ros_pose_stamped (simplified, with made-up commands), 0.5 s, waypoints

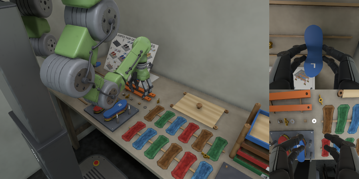R 360 -129 147, -1 1 -100, 0 -100 -1, 55, tips 18 -36 146, 18 35 146, -18 36 147, -18 -36 147. L 417 416 81, 0 1 -100, 0 100 1, 36, tips 18 27 145, 18 -26 145, -18 -29 146, -18 31 146. Base. Camera -216 -621 709, 59 55 -59, 67 -74 -1
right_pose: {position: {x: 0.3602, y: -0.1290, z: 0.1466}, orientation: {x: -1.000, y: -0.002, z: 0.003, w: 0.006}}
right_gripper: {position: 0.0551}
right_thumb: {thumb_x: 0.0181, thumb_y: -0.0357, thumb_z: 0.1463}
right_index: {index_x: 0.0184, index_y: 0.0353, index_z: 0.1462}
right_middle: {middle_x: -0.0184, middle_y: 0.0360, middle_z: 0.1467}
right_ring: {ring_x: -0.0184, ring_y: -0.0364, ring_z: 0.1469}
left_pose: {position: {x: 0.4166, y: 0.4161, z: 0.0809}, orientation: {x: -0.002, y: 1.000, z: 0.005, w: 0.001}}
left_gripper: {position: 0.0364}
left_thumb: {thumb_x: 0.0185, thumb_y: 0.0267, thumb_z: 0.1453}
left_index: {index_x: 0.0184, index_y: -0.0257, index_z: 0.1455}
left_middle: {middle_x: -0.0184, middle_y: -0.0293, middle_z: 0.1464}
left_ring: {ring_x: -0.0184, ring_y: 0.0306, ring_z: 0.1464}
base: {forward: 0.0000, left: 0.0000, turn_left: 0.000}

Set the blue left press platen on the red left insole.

right_pose: {position: {x: 0.4602, y: -0.1949, z: 0.1786}, orientation: {x: -1.000, y: -0.003, z: -0.001, w: -0.003}}
right_gripper: {position: 0.0559}
right_thumb: {thumb_x: 0.0181, thumb_y: -0.0356, thumb_z: 0.1464}
right_index: {index_x: 0.0184, index_y: 0.0349, index_z: 0.1463}
right_middle: {middle_x: -0.0184, middle_y: 0.0357, middle_z: 0.1462}
right_ring: {ring_x: -0.0184, ring_y: -0.0362, ring_z: 0.1470}
left_pose: {position: {x: 0.4169, y: 0.2816, z: 0.1009}, orientation: {x: -0.002, y: 1.000, z: 0.000, w: -0.001}}
left_gripper: {position: 0.0216}
left_thumb: {thumb_x: 0.0185, thumb_y: 0.0203, thumb_z: 0.1435}
left_index: {index_x: 0.0184, index_y: -0.0159, index_z: 0.1427}
left_middle: {middle_x: -0.0184, middle_y: -0.0150, middle_z: 0.1427}
left_ring: {ring_x: -0.0184, ring_y: 0.0155, ring_z: 0.1428}
base: {forward: -0.0006, left: 0.0001, turn_left: 0.000}
